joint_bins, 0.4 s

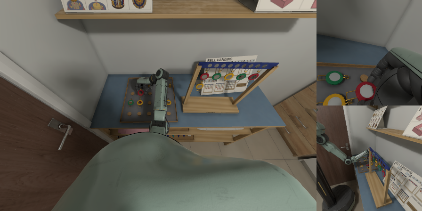R joints 24 30 86 46 -98 -43, 672 -70 883, -3 28 -96, 79 60 16, 27, tips 19 23 148, 19 87 150, 8 53 77, -14 50 69. Torso joints 583. Base. Camera 96 -23 1549, 51 -18 -84, -33 -94 0

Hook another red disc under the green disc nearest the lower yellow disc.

163 97 192 146 117 104 28 128 128 128 128 128 128 128 128 128 128 129 127 128 128 128 128
